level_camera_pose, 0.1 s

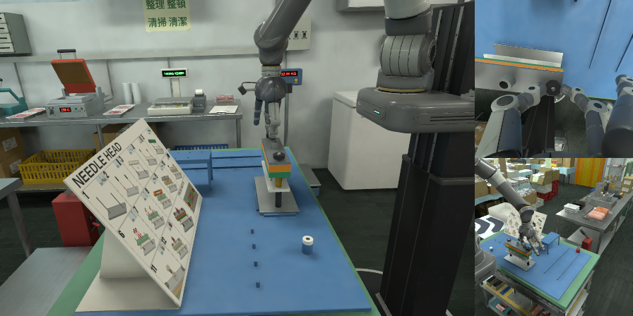R 99 266 940, 0 100 0, -9 0 100, 24, tips 0 -26 176, 30 115 164, 0 22 178, -30 110 169. Base. Camera 458, -1 35 94, 100 3 0
R525567485500600500491500600024t500500500i500500500m500500500r500500500 B500500500

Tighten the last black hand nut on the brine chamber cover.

R525566485500600500537500593010t500510497i500492505m500488496r500499501
